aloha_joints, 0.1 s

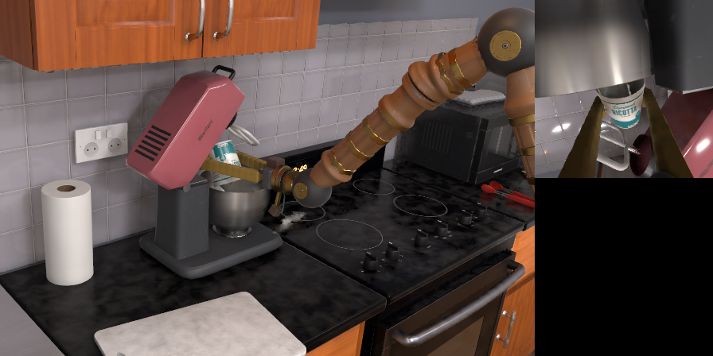R joints -13 23 119 10 -49 -4, 1013 195 246, 99 11 -6, -11 99 3, 87. Camera -184 1186 806, 66 -66 -36, -68 -73 8
[-0.233, 0.398, 2.073, 0.166, -0.851, -0.077, 0.62]

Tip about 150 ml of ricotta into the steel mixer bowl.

[-0.238, 0.398, 2.043, 0.171, -0.831, -0.084, 0.54]
